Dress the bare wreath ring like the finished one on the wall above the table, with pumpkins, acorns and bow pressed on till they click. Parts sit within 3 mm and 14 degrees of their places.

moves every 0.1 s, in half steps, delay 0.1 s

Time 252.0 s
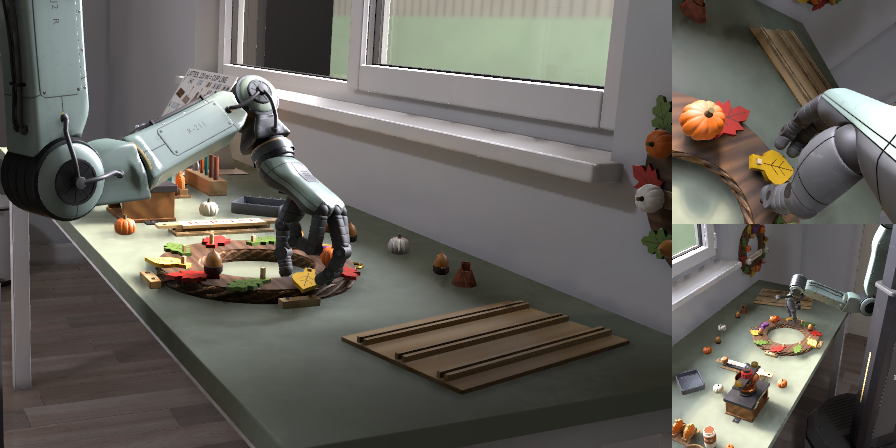C512 R501584570492599488586501450056t521517649i530592649m508591650r487548580e422547525

Rt499504500i500499501
hold
hold
R500472500t499499500i500502500m500502500
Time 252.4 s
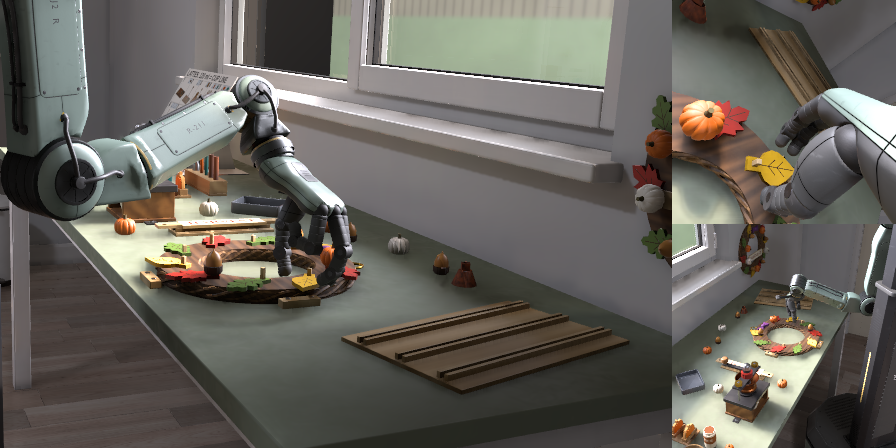C512 R501584570492599488586501450053t520520649i530592650m508592650r487548580e422547525

R496444506500496500500
R487434532500478500500
R477436559502458500500t500499500
R470460579502446498500
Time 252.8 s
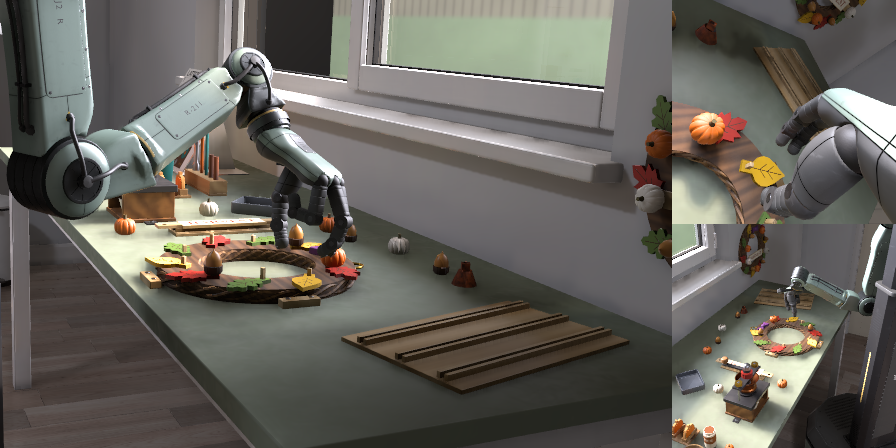C512 R498571577495599488594501465056t519519649i530594650m508593650r487548580e423547527

R466486589504438500500
R464500593504434500500
R464502593504432500500
R466502593506432502500
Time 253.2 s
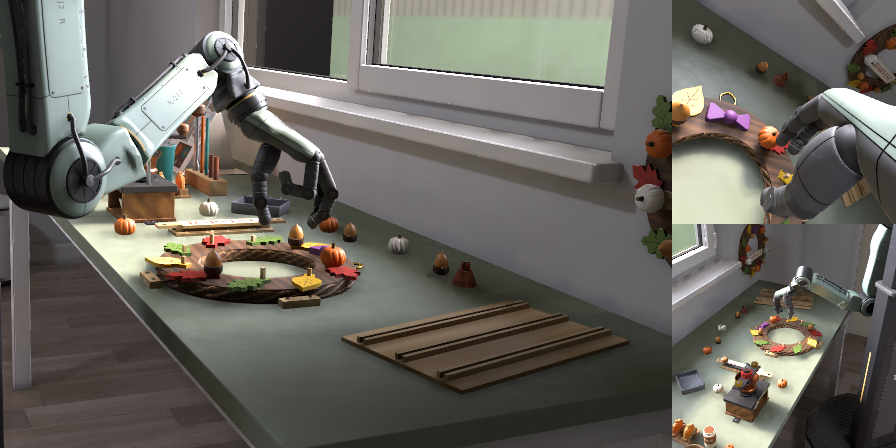C512 R490569597502599488599500514056t519519649i530594650m508593650r487548580e422547527

R466500593506434504500
R464502593506434504500
R466502593506432502500
R466500593506432504500
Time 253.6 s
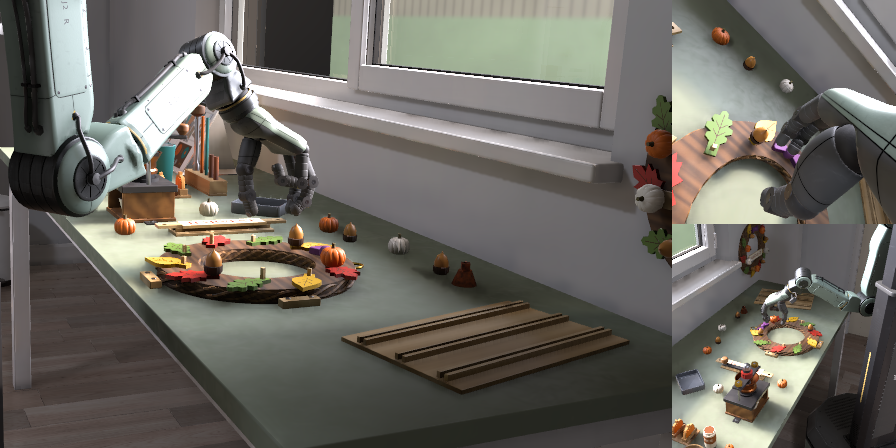C512 R483569618505600493579501561056t519519649i530594650m508593650r487548580e423547530

R466500593506434504500
R466502595504434504500
R466502595504434506500
R468500593504434506500
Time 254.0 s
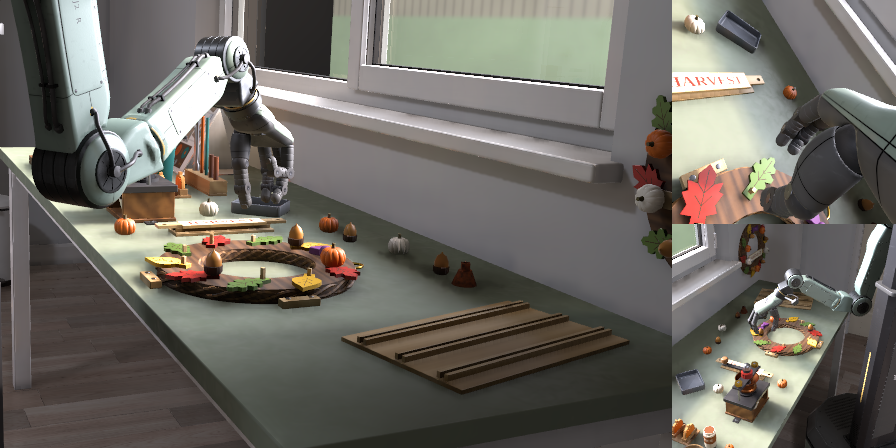C512 R475569639505600497539501592056t519519649i530594650m508593650r487548580e429545541

R468500593504432506500
R468500595504432506500
R468502593502436506500
R472508583502442506500
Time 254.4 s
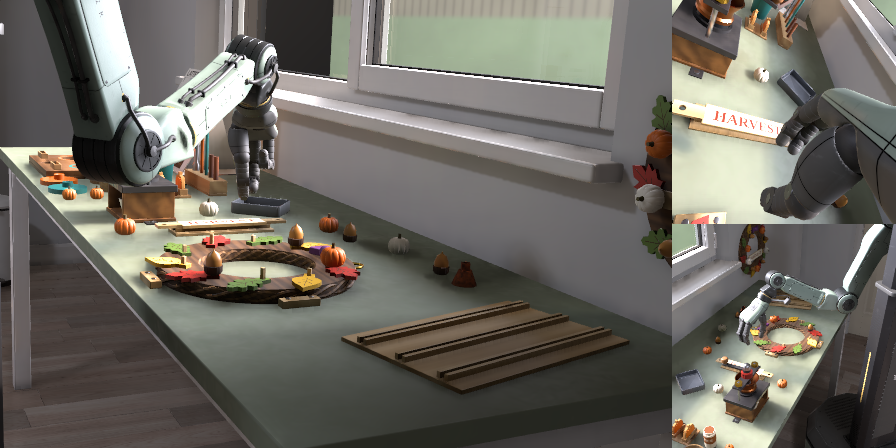C512 R468569660502600499488501599056t519519649i530594650m508593650r487548580e437538558

R474516575502446504500
R480528561502456504500
R487544538500474504500
R494544518500488502500
